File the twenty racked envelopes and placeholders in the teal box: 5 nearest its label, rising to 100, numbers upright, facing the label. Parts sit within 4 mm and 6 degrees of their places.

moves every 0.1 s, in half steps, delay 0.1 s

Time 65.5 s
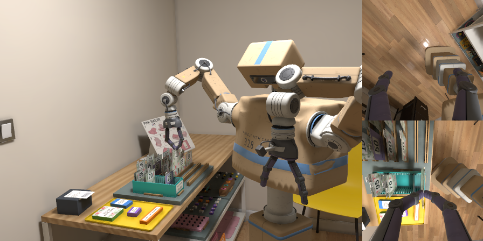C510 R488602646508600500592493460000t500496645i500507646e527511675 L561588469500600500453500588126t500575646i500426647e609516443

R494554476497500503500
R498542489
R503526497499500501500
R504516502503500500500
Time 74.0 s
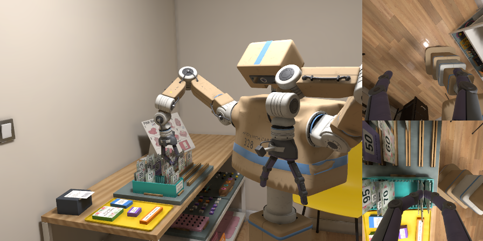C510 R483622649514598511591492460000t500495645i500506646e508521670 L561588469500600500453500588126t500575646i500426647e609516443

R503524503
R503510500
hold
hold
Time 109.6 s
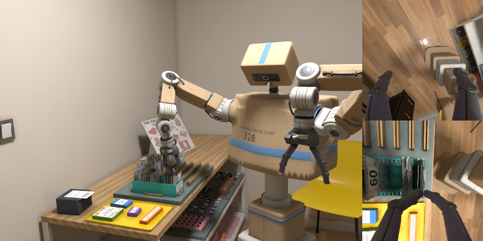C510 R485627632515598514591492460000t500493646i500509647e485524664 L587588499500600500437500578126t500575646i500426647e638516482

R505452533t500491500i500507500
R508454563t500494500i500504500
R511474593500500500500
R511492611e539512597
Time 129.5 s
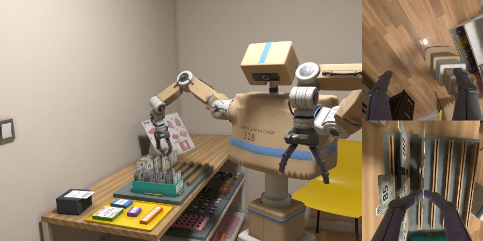C510 R473628720514598513591493460000t500495646i500507646e509526704 L587588499500600500437500578126t500575646i500426647e638516482

R503428497i500465476
R507416483497500500500
R509418459496500501500
R513432434496500501500
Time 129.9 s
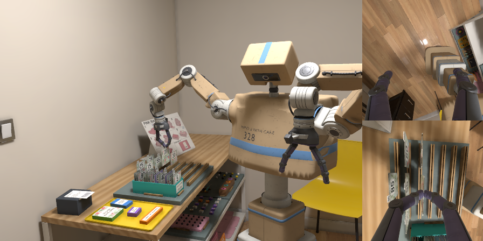C510 R474614717513598512591493460000t500496645i500507646e512519701 L587588499501600500437500578126t500575646i500426647e638516482

R514450414493500501500
R515464403493500501500
R516470399493500501500
R516472402493500501500
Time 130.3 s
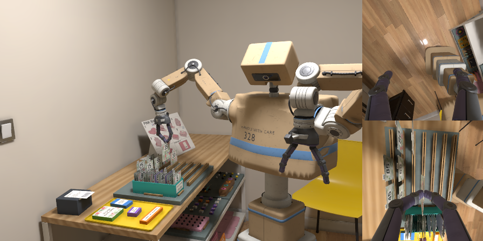C510 R476604700511599509591493460000t500496645i500507646e518511698 L587588499501600500437500578126t500575646i500426647e638516482

R518472400493500501500e503498497
R518474400493500501500e496502498
R516478399491500502500
R515484406
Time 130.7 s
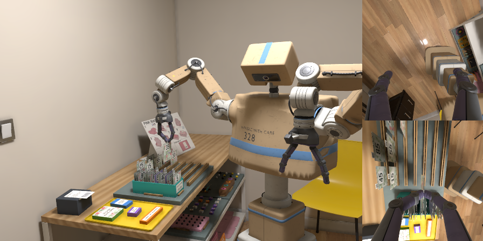C510 R479599679510599506592493461000t500496645i500507646e519510697 L587588499500600500437500578126t500575646i500426647e638516482

R512490424
R511494444
R509498465
R505498482
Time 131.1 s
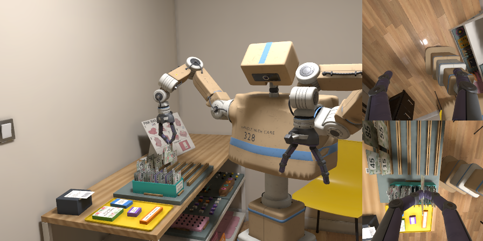C510 R480597665509599505592493461000t500496645i500507646e516509694 L587588499501600500437500578126t500575646i500426647e638516482

R502498493
R502498496
R501498499497500500500
hold
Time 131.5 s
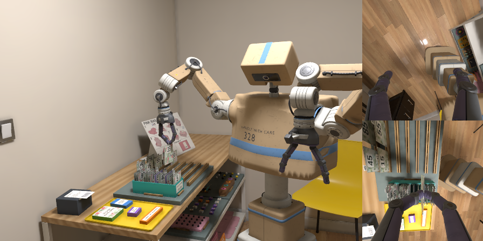C510 R480597663509599504592493461000t500496645i500507646e515509693 L587588499500600500437500578126t500575646i500426647e638516482

hold
hold
hold
R497504484496500501500
R489514467491500505500
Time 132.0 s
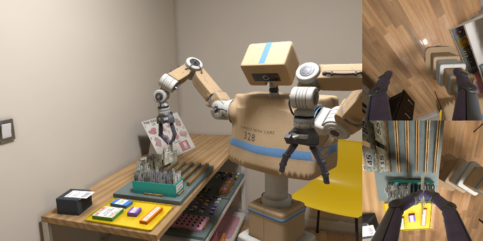C510 R480597663510600503592492461000t500496645i500507646e515509694 L587588499500600500437500578126t500575646i500426647e638516482

R482532457490500507500
R483548454491500505500
R488556463
R493554477
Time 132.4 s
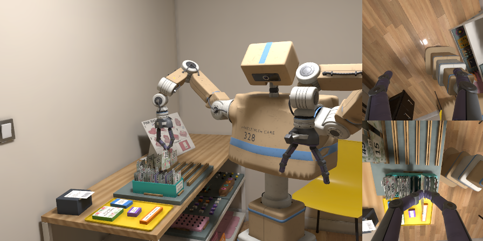C510 R477604655507600497592493461000t500496645i500507646e509513693 L587588499500600500437500578126t500575646i500426647e638516482

R499540490
R503526497
R504516502501500499500
R503510503507500496500
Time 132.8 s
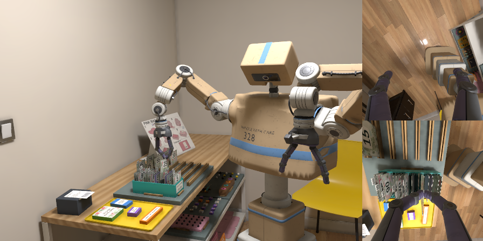C510 R476613652506600497592493461000t500496645i500507646e503518692 L587588499500600500437500578126t500575646i500426647e638516482

R497506494514500495500
R494510481519500494500
R493520477519500494500
R494532478516500494500
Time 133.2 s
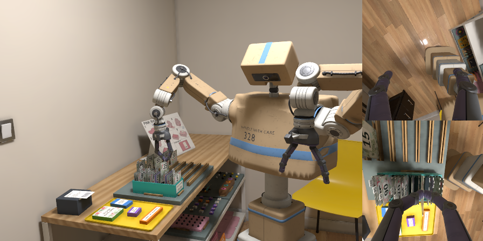C510 R475616651510599505592493461000t500496645i500507646e498517684 L587588499500600500437500578126t500575646i500426647e638516482

R499542487510500496500
R502544496
R501536501
R503524503
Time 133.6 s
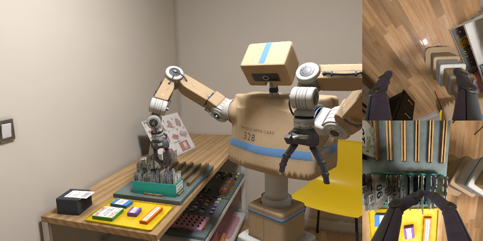C510 R474624648514598514591493460000t500496645i500507646e490519673 L587588499500600500437500578126t500575646i500426647e638516482

R504510502499500501500
R503502500
Rt500523486i500465475
hold
